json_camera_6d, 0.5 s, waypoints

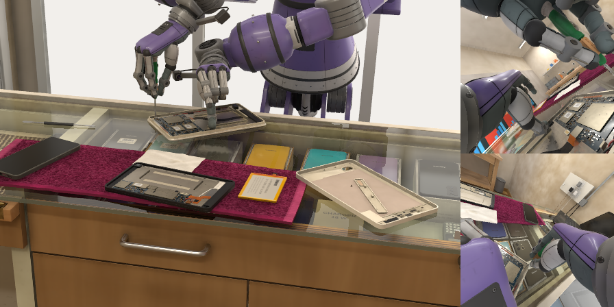R -151 -130 1501, -10 95 30, -84 8 -54, 1, tips 15 37 125, 25 53 126, 7 54 125, -10 42 57. L -38 -78 1437, 9 89 -45, 3 44 89, 46, tips 14 -5 123, 15 -90 124, 7 -44 74, -10 -40 66. Camera 538, 2 -92 -39
{"right": {"position": [-0.151, -0.130, 1.501], "rotation": [0.538, 0.306, -0.786, -0.837, 0.084, -0.540], "gripper": 0.001, "thumb": [0.015, 0.037, 0.125], "index": [0.025, 0.053, 0.126], "middle": [0.007, 0.054, 0.125], "ring": [-0.010, 0.042, 0.057]}, "left": {"position": [-0.038, -0.078, 1.437], "rotation": [-0.996, 0.092, -0.011, 0.032, 0.445, 0.895], "gripper": 0.046, "thumb": [0.014, -0.005, 0.123], "index": [0.015, -0.090, 0.124], "middle": [0.007, -0.044, 0.074], "ring": [-0.010, -0.040, 0.066]}}

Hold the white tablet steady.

{"right": {"position": [-0.151, -0.127, 1.501], "rotation": [0.538, 0.305, -0.786, -0.837, 0.085, -0.540], "gripper": 0.000, "thumb": [0.016, 0.039, 0.124], "index": [0.024, 0.052, 0.126], "middle": [0.006, 0.052, 0.125], "ring": [-0.011, 0.042, 0.057]}, "left": {"position": [-0.039, -0.076, 1.437], "rotation": [-0.996, 0.092, -0.010, 0.032, 0.445, 0.895], "gripper": 0.046, "thumb": [0.013, -0.006, 0.122], "index": [0.015, -0.090, 0.124], "middle": [0.007, -0.043, 0.074], "ring": [-0.010, -0.040, 0.066]}}
